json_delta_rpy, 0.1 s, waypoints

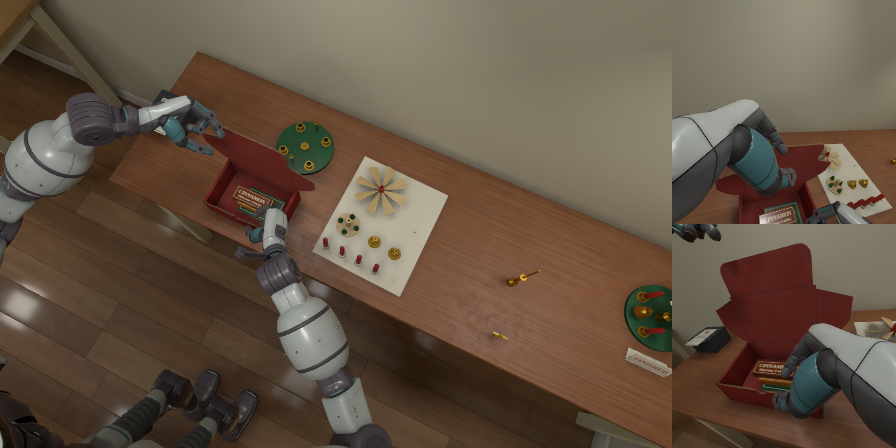R 647 -9 917, 1 68 -74, 100 -1 0, 14, tips 21 34 153, 23 82 155, 8 54 93. L 740 107 1149, 0 -70 -71, -100 1 -1, 14, tips 22 -33 153, 23 -81 155, 9 -55 92. Base. Camera 428 -371 2057, 26 13 -96, 43 -90 0

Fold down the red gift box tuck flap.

{"right": {"position": {"x": 0.7, "y": -0.2, "z": -0.3}, "rotation": {"roll": 0.1, "pitch": -0.4, "yaw": -0.6}, "thumb": {"thumb_x": 0.1, "thumb_y": -0.3, "thumb_z": 0.0}, "index": {"index_x": -0.1, "index_y": 0.5, "index_z": 0.1}, "middle": {"middle_x": -0.1, "middle_y": -0.1, "middle_z": 0.0}}, "left": {"position": {"x": 58.5, "y": 12.0, "z": -8.9}, "rotation": {"roll": -0.9, "pitch": -0.1, "yaw": 0.2}, "grip": 0.13, "thumb": {"thumb_x": -0.1, "thumb_y": 0.5, "thumb_z": 0.1}, "index": {"index_x": -0.2, "index_y": -2.2, "index_z": 0.1}, "middle": {"middle_x": -0.8, "middle_y": 0.1, "middle_z": 0.9}}, "base": {"forward": -0.2, "left": 0.4, "turn_left": 0.0}}
